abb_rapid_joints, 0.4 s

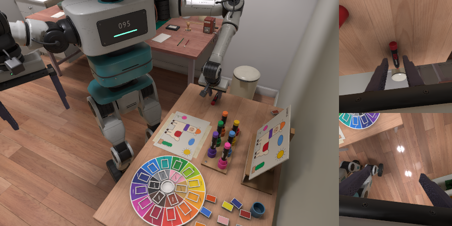R joints -2 114 22 115 -60 96 -149, 336 -381 337, 0 0 -100, 0 -100 0, 128. L joints 96 45 -127 109 -96 88 1, 349 346 52, -23 45 -87, -89 -45 0, 38. Torso joints 377. Base. Camera 912 -332 759, -59 41 -70, 59 81 -2
T_ROB_R: MoveAbsJ [-1.9,114.1,21.6,114.7,-59.9,96.0,-148.6], vmax, fine, tool0;
T_ROB_R: g_MoveTo 128.0;
T_ROB_L: MoveAbsJ [96.5,45.4,-126.7,109.3,-96.2,88.4,1.0], vmax, fine, tool0;
T_ROB_L: g_MoveTo 38.3;
Set_torso [377.0];
Set_base [0.0,0.0,0.0];

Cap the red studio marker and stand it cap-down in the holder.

T_ROB_R: MoveAbsJ [-2.0,114.2,21.8,114.5,-59.8,96.2,-148.6], vmax, fine, tool0;
T_ROB_L: MoveAbsJ [90.4,45.4,-124.2,106.6,-100.0,87.7,0.9], vmax, fine, tool0;
Set_torso [375.6];
Set_base [0.1,0.0,0.0];
